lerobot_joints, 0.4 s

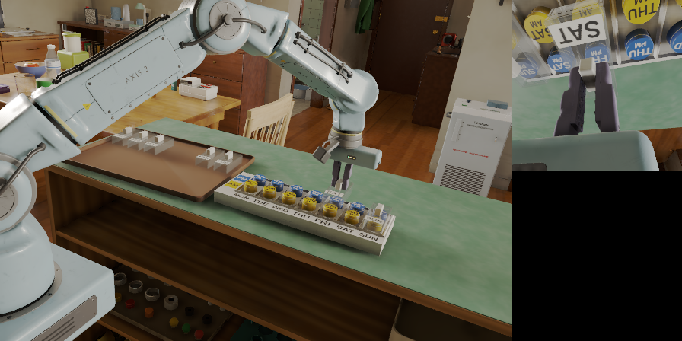R joints 27 53 -12 67 -9 72 -59, 603 -351 97, 0 0 -100, 0 100 0, 11. Torso joints 486. Base. Camera -247 -546 469, 83 39 -39, 45 -89 8
{"j1.pos": 26.7, "j2.pos": 52.9, "j3.pos": -12.3, "j4.pos": 67.1, "j5.pos": -8.7, "j6.pos": 71.7, "j7.pos": -59.4, "grip.pos": 15, "t1.pos": 485.8, "forward.pos": 0.0, "left.pos": 0.0, "turn_left.pos": 0.0}

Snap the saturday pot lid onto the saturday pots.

{"j1.pos": 31.0, "j2.pos": 55.9, "j3.pos": -12.1, "j4.pos": 60.5, "j5.pos": -10.3, "j6.pos": 75.9, "j7.pos": -63.8, "grip.pos": 9, "t1.pos": 485.8, "forward.pos": 0.0, "left.pos": 0.0, "turn_left.pos": 0.0}
